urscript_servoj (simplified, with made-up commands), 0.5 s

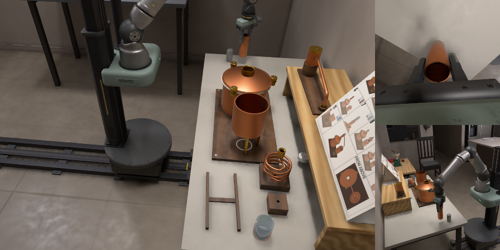R joints -27 38 -9 85 7 57 67, 587 211 838, 0 0 -100, -77 -63 0, 43. Torso joints 402. Base. Camera 431 -1342 1596, -7 74 -67, 99 10 1
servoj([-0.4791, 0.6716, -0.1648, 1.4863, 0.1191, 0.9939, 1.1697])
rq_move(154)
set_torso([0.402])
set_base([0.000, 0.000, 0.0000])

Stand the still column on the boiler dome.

servoj([-0.3388, 0.4997, -0.2329, 1.5351, 0.1221, 1.1193, 1.1087])
rq_move(178)
